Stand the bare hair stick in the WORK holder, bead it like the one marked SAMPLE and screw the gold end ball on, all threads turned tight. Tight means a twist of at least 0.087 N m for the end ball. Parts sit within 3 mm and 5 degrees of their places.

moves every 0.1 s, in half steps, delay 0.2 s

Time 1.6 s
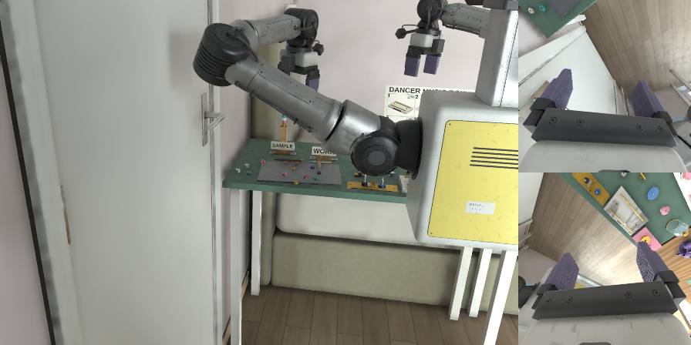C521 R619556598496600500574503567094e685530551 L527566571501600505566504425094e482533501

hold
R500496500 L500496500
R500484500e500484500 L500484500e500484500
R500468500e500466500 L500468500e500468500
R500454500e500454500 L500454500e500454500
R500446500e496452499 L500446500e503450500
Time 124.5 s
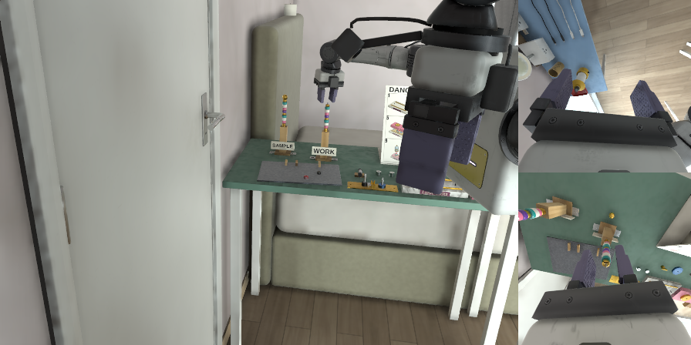C521 R562593678492597525596501528034e630550617 L544540354495600499556504583094e623506327

R505482510538498512500e543502485
R506486508538498512500e544506483
R507490507538498512500
R509492508538500512500
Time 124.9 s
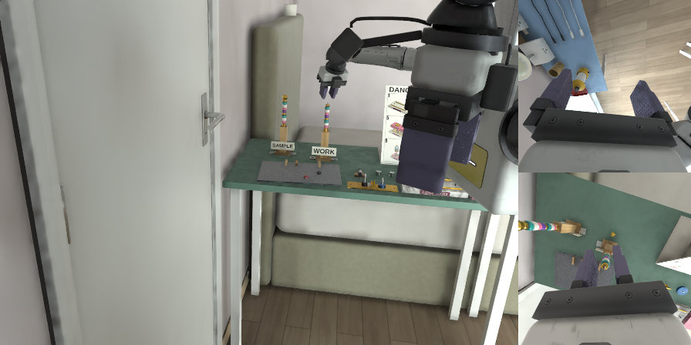C521 R563590679485587547596500529027e639551614 L544540354495600499556504583094e623506327

R510492509538500512500
R512496511536498511500
R516498515536494511500e536522481
R519504517535492512500e538530478
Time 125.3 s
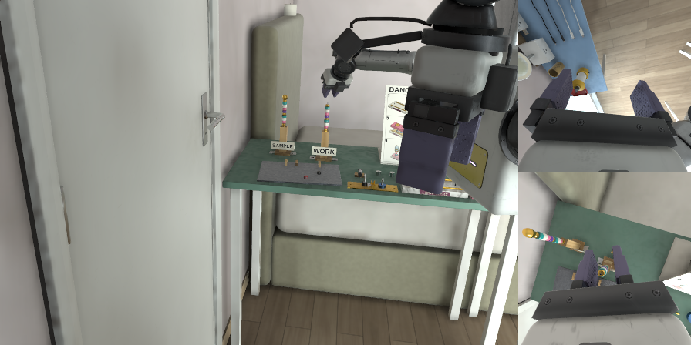C521 R565588681479570568595500530027e647552611 L544540354495600499556504583094e623506327

R526516525532486512500e537536477
R530528532526480510500
R532542536516472506500
R528550535506466502500
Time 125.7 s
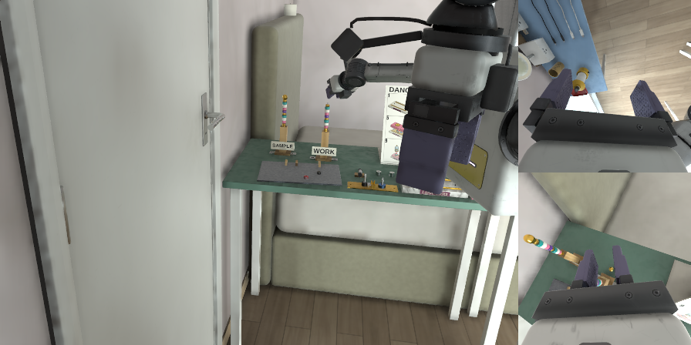C521 R570591686466551579592500539027e654559606 L544540354495600499556504583094e623506327

R517550529500464497500
R505544518497462495500
R496540507495462493500
R492538501497462492500
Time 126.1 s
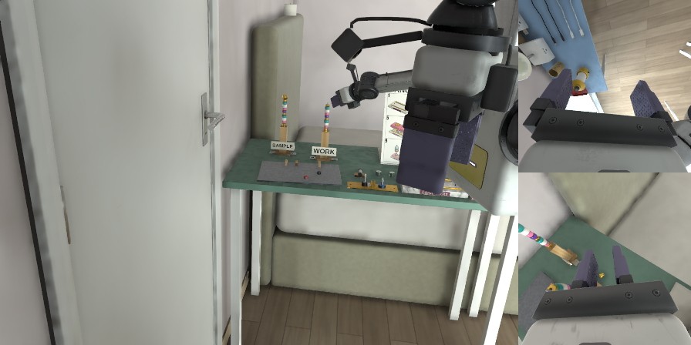C521 R574601692448551569579499561027e654551607 L544540354495600499556504583094e623506327

R487536497497462492500
R484536494494462492500
R482534490494462492500
R481534488495462490500
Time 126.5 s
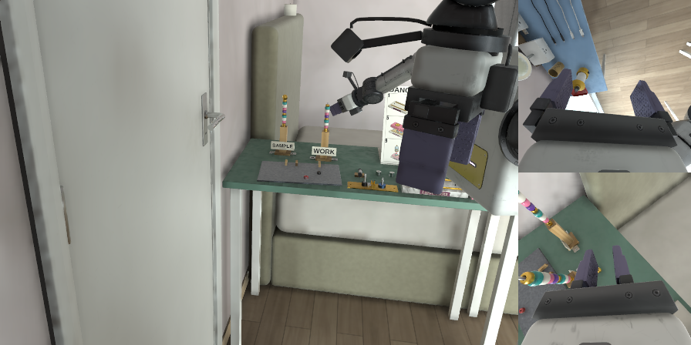C521 R572610692433557549557497582027e638534613 L544540354495600499556504583094e623506327

R482534487494464489500
R481534486494464489500
R481534486495462490500
R484536485495462490500
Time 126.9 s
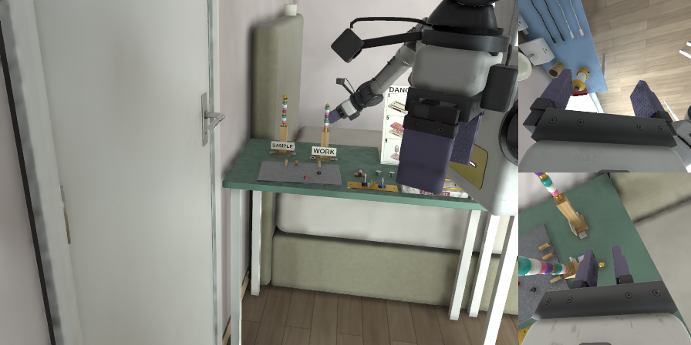C521 R568616689428563530536497593027e624534617 L544540354495600499556504583094e623506327

R482540487495464490500
R484546488495466490500
R484552488497468492500
R487552491497474495500e432560504
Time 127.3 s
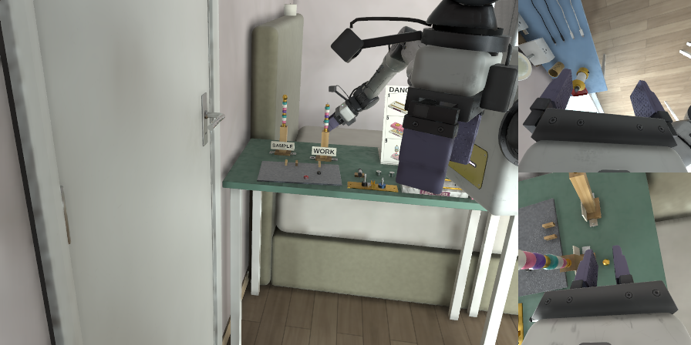C521 R565624686427568509511499599027e613542620 L544540354495600499556504583094e623506327

R490548494498484496500e439554502
R494542498500492497500e453544499
R497524500e474524499
R500510500
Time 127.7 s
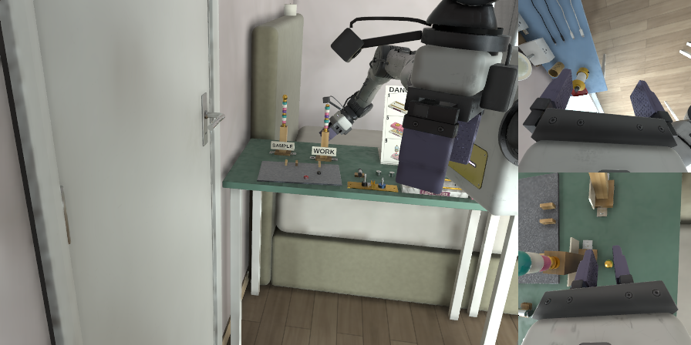C521 R563634685429570498497500600027e601553620 L544540354495600499556504583094e623506327

R501502501
hold
hold
hold
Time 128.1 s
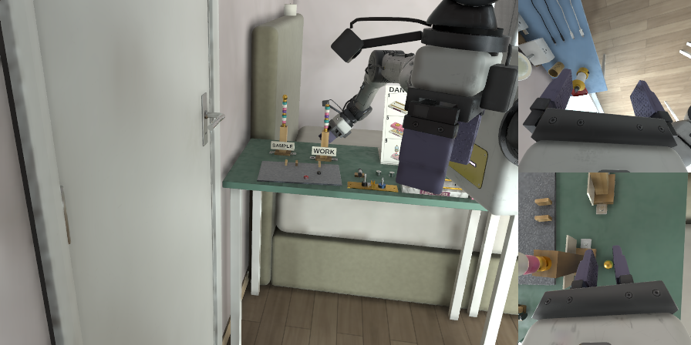C521 R563636685429571498497500600027e599554620 L544540354495600499556504583094e623506327

R500512500
R500526500
R499538499
R500540500
R500534500e490544494
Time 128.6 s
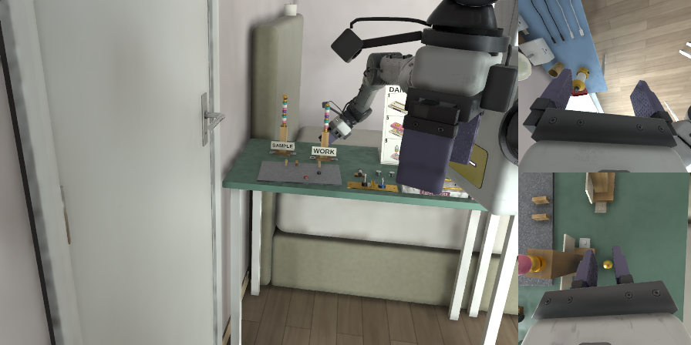C521 R563639685429571498497500600027e596560620 L544540354495600499556504583094e623506327

R500524500e501530496
hold
R500504500
R500500500500500500500
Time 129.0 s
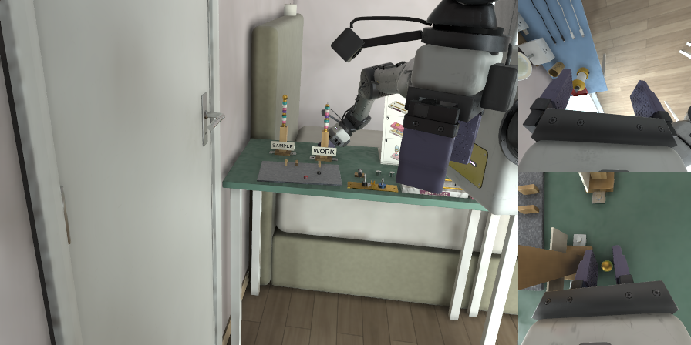C521 R563645685429571498497500600027e595566618 L544540354495600499556504583094e623506327

R500500500500500500473
hold
R500500503
hold
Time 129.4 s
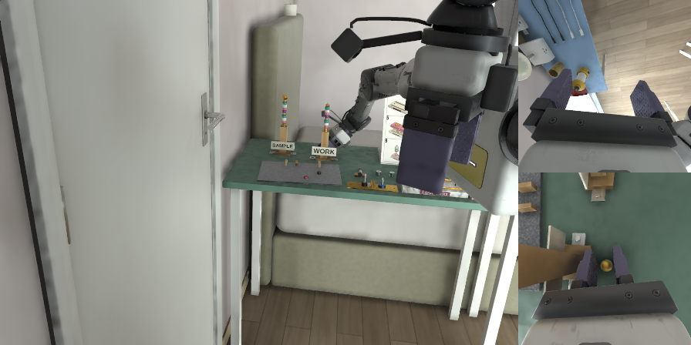C521 R562645685429570498497500600024e595566618 L544540354495600499556504583094e623506327

hold
hold
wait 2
R506480505499502499500
R512454516499504499500
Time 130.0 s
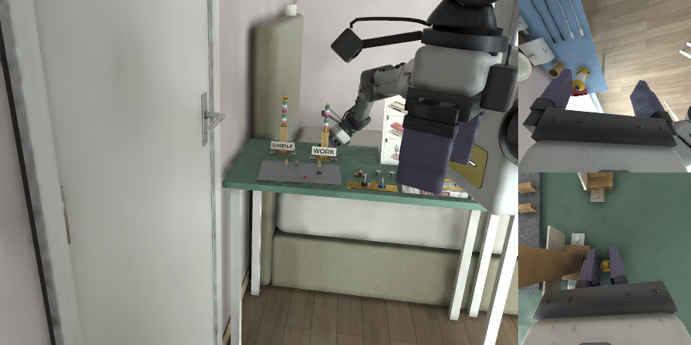C521 R563645685429570498497500600018e595567618 L544540354495600499556504583094e623506327

R513418528500514500500
R510400528500524500500
R504388525500532500500
R500390521500534500500
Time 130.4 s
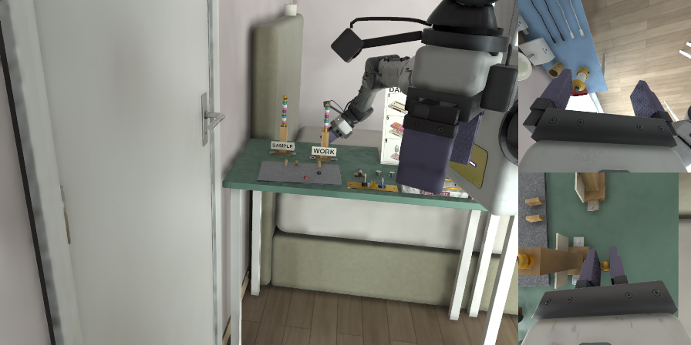C521 R565631690429571505507500600018e600551620 L544540354495600499556504583094e623506327

R498396514500536500500
R499410507500536500500
R499422499500538500500
R499434492499538501500
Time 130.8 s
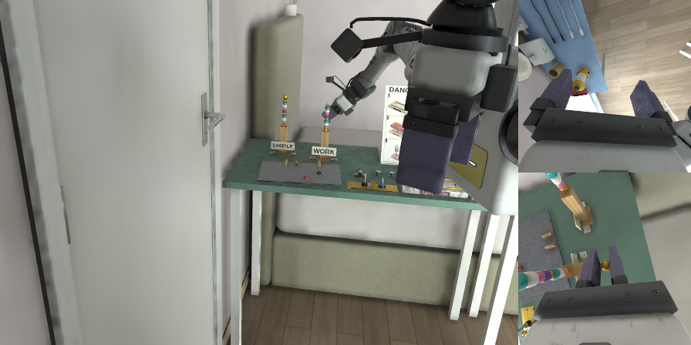C521 R565610693433571523532500595018e610528618 L544540354495600499556504583094e623506327

R502444486499538501500
R504452480500538500500
R506458476500538500500
R505464473500538500500
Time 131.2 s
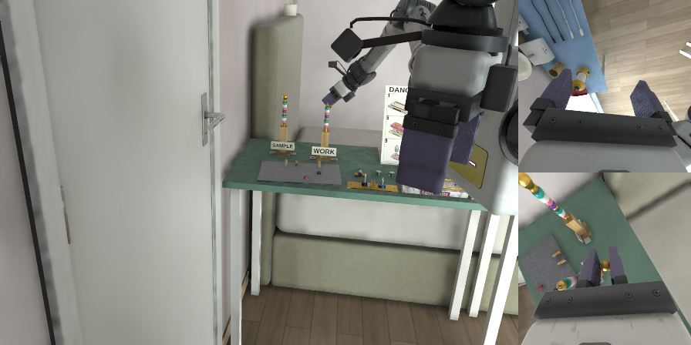C521 R565596689443571542560500580018e615513613 L544540354495600499556504583094e623506327

R505468470500538500500
R505472470500538500500
R502476470500538500500e549490484
R498482472500538500500e548506491
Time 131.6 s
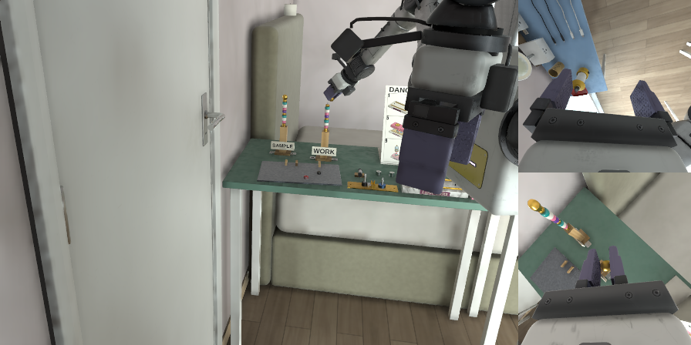C521 R566590684455570555577500563018e622504607 L544540354495600499556504583094e623506327

R493490472500538500500e537516498
R487496472500538500500e517520505
R483504477500534500500e502520510
R483510483500526500500
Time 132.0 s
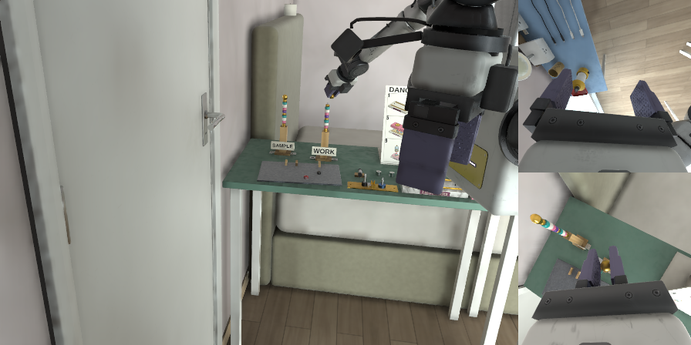C521 R565588678471570565592500540018e629507607 L544540354495600499556504583094e623506327

R488510489500516500500
hold
hold
hold
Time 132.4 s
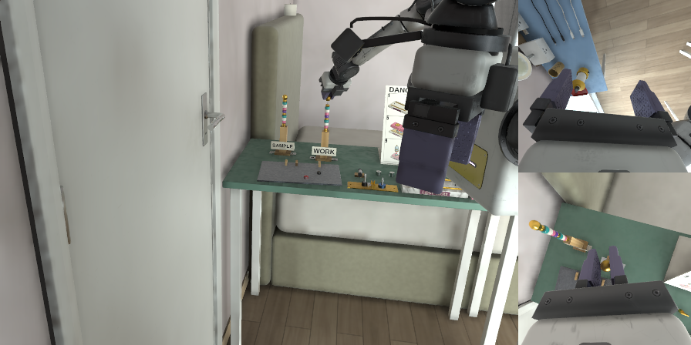C521 R562589675480570568596501528018e628509608 L544540354495600499556504583094e623506327

hold
R500502500
R501506501
R500508500
R500508500
R500508500
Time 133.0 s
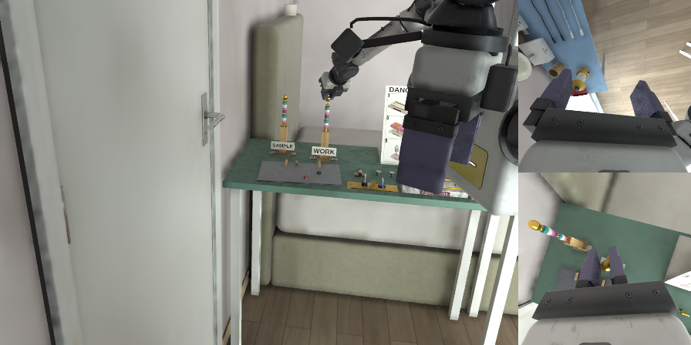C521 R563590676480570568596500528018e628510609 L544540354495600499556504583094e623506327

R500506500
R500504500
hold
hold
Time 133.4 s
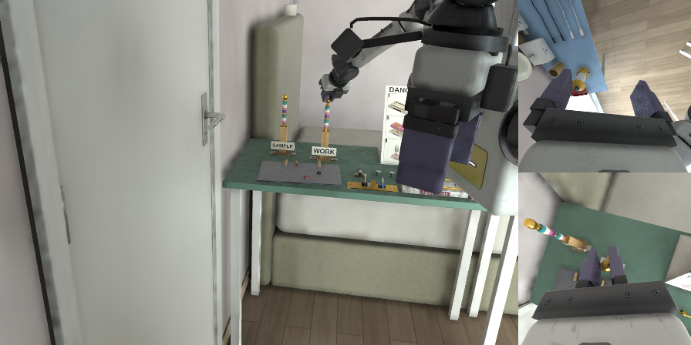C521 R563592675480570568596500528018e628511609 L544540354495600499556504583094e623506327

hold
R500500500500500500512
hold
hold
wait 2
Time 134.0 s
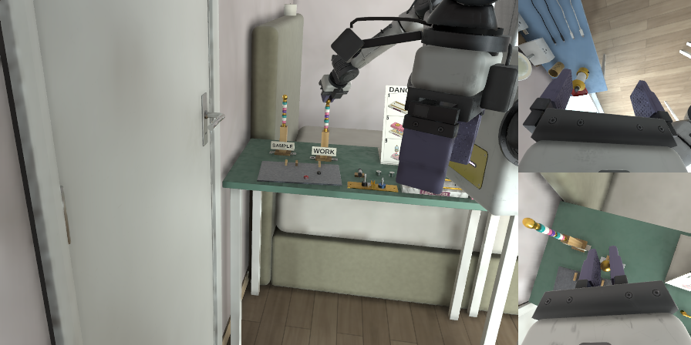C521 R563592675480571568596500528025e628511609 L544540354495600499556504583094e623506327

hold
R500500500499500499500
R500502500490500496500
R501504499481500494500
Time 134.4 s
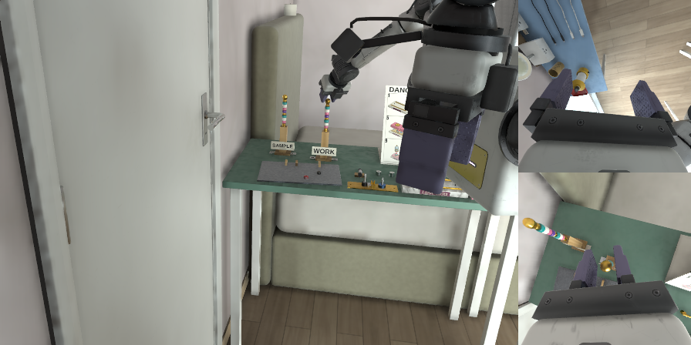C521 R563592675480571567596500528030e628511609 L544540354495600499556504583094e623506327

R501506496473500492500e470478498
R501506496468500491500
R501506496468500491500
R501506496468502491500
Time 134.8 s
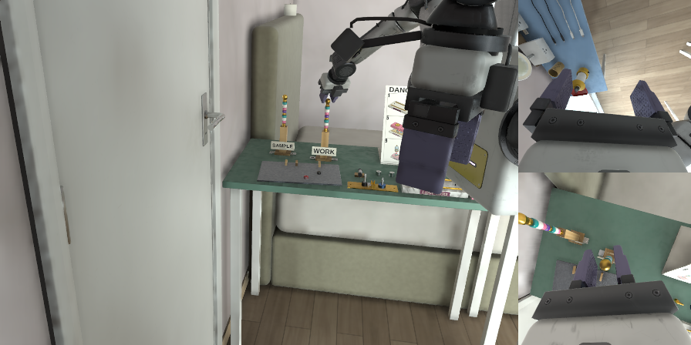C521 R563593675485582554596500528030e622507609 L544540354495600499556504583094e623506327

R501508493465500491500
R501506493465500491500
R501506493465500491500
R500504494465500491500
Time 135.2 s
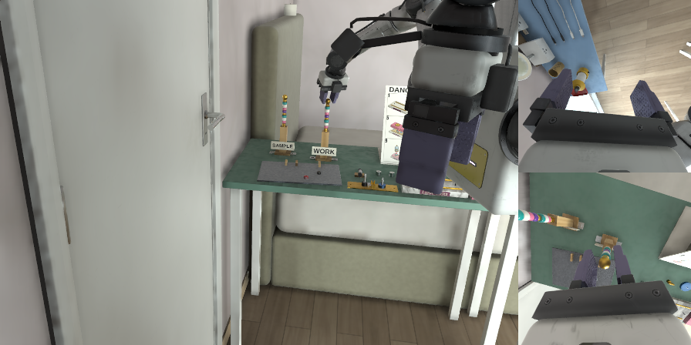C521 R563594674491594534596500527030e622512611 L544540354495600499556504583094e623506327

R500506494465500491500
R502504494468500491500
R502504494474500493500
R501502496480500496500
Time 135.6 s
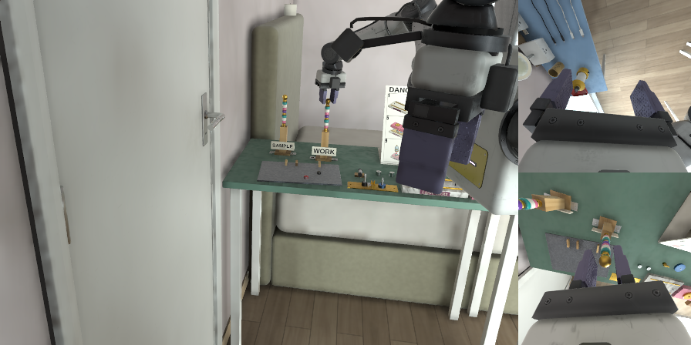C521 R563595673497599510596500527030e619519615 L544540354495600499556504583094e623506327

R500502497487500497500
R500500500
hold
hold
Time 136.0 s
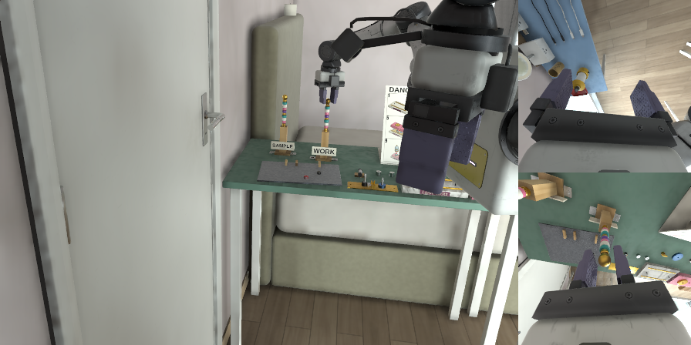C521 R563595672500600499596501527030e617522616 L544540354495600499556504583094e623506327

hold
R500500500500482500500
R500500500500462500471
R500500500500454500500
R500500500500456500500
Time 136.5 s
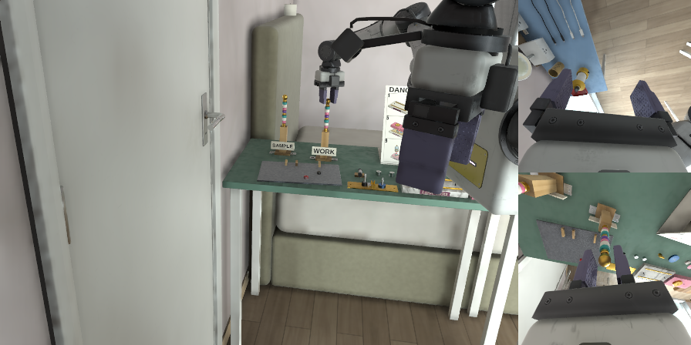C521 R563595672500600500592500539030e617523616 L544540354495600499556504583094e623506327

R500500500500472500500
hold
hold
R500502500500504500500
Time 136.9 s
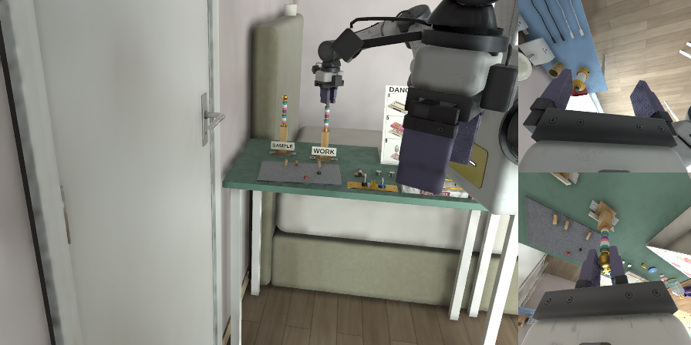C521 R563595672500600499582500558018e618524616 L544540354495600499556504583094e623506327

R500502500500522500500e494492498
R500502500500548500500
R500502500501580499500
R500502500501602499500
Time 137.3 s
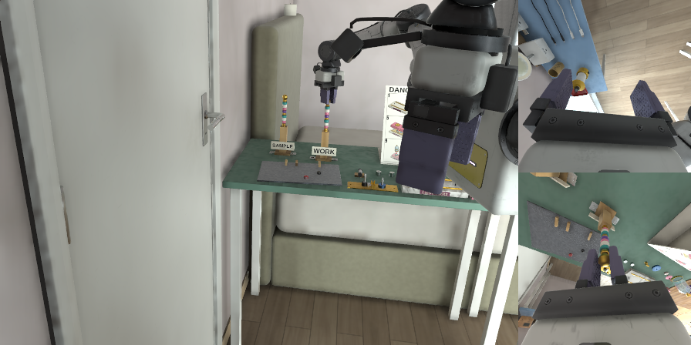C521 R563595672500600499593501537018e617523616 L544540354495600499556504583094e623506327

R501502501500614500500e486480495
R503502500500616500500
R501502499499616499500
R499502499499616499500
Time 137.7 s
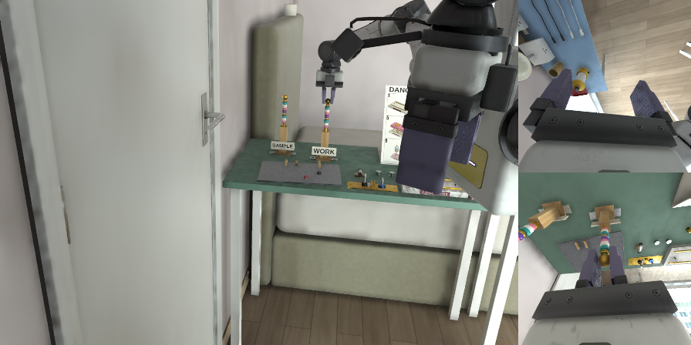C521 R563595672499600500595501468018e614519615 L544540354495600499556504583094e623506327

R500502500499616499500e476480494
R500502500500616500500
R501502499500616500500
R501502499500618500500e474480493
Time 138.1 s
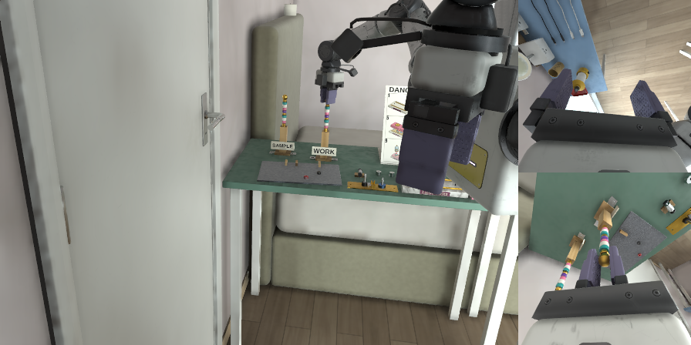C521 R563595672500600500531500405018e610515614 L544540354495600499556504583094e623506327

R500502500499618499500
R500502500499616499500e481490497
R500502500500616500500
R501502499500616500500e497498500
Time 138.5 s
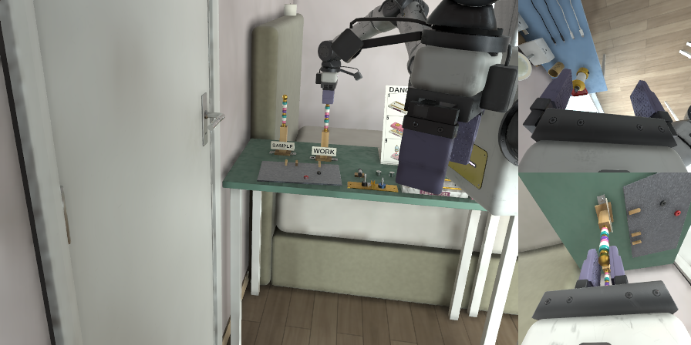C521 R563595672500600500460500408018e606512613 L544540354495600499556504583094e623506327

R499502499500618500500e504504501
R500502500500618500500
R500502500500616500500e497500500
R500502500500616500500e504504501
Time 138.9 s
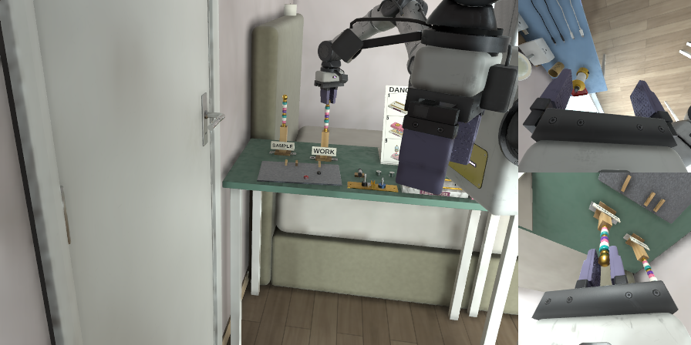C521 R563595672500600500405500468018e605511612 L544540354495600499556504583094e623506327

R500502500500616500500e509506502
R500502500500616500500
R500502500500618500500e499498499
R500502500500618500500e503502500
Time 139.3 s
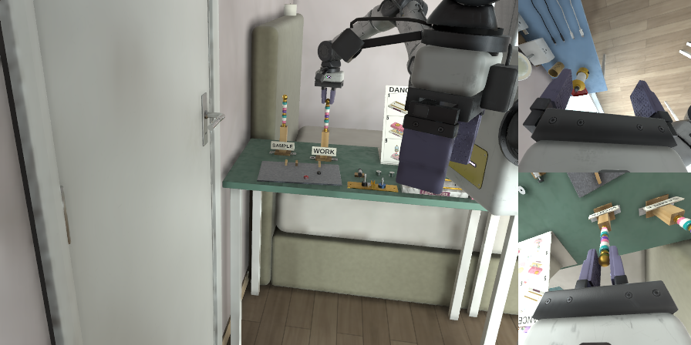C521 R563595672500600500413500549018e605512613 L544540354495600499556504583094e623506327

R500502500500616500500e503502500
R500502500500616500500e503500500
R500502500500616500500e503500500
R500502500500612500500e499498499
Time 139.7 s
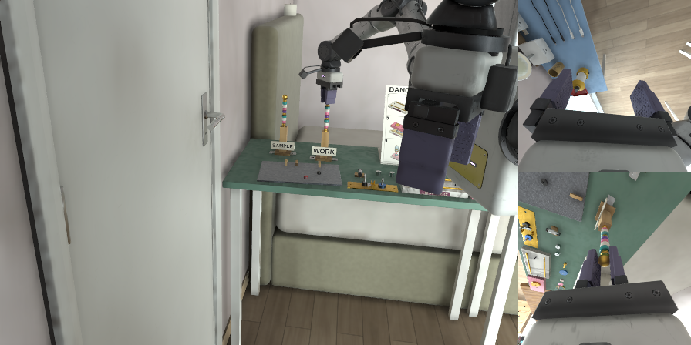C521 R563595672500600499478501597018e605512613 L544540354495600499556504583094e623506327

R500502500501594499500
R500502500501570499500
R500502500500538500500
hold
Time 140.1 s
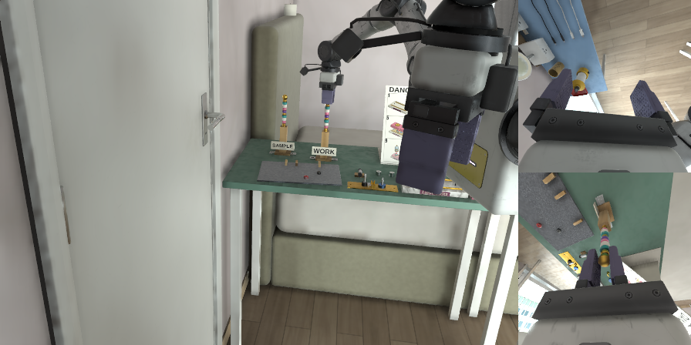C521 R563595672500600499543500590018e603511612 L544540354495600499556504583094e623506327

hold
R500502500503500500510
R500502500503500500508
R500502500500498500500
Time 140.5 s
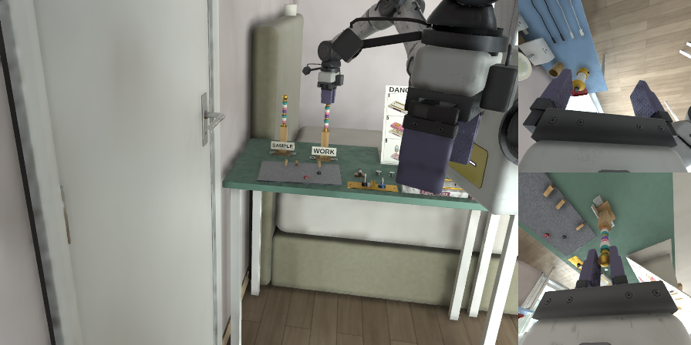C521 R563595672500600500549500587018e603510612 L544540354495600499556504583094e623506327

hold
R500500500
hold
R500498500500496500500
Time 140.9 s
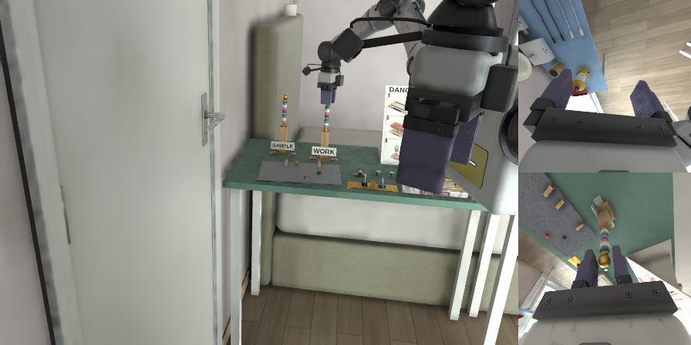C521 R563596672500600500548500588026e603511612 L544540354495600499556504583094e623506327

R500500500500478500500
R500500500500454500500
R500500500500424500500
R500500500500400500500
